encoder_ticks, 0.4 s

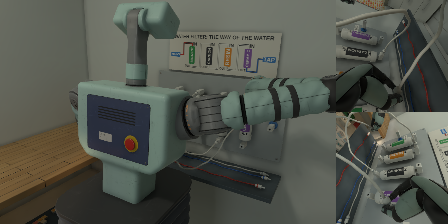R joints 84 91 -75 130 81 -51 22, 465 -236 1093, 40 -23 -89, 55 83 4, 2, tips 13 30 103, 14 52 105, 6 38 53. L joints 31 41 -35 129 53 -91 24, 444 129 949, 40 23 -89, -55 83 -3, 3, tips 13 -28 104, 14 -50 105, 6 -37 53. Torso joints 289. Camera -618 -493 1433, 82 49 -28, 52 -86 1
3005,3084,1190,3532,2966,1468,2295,2,13,30,103,14,52,105,6,38,53,2402,2518,1644,3511,2656,1013,2324,3,13,-28,104,14,-50,105,6,-37,53,289

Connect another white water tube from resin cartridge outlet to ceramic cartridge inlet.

3034,3066,1222,3416,3290,1521,1869,0,17,56,90,18,27,92,6,38,53,2471,2508,1605,3388,2749,1200,2068,0,17,-58,90,19,-21,89,6,-38,53,289
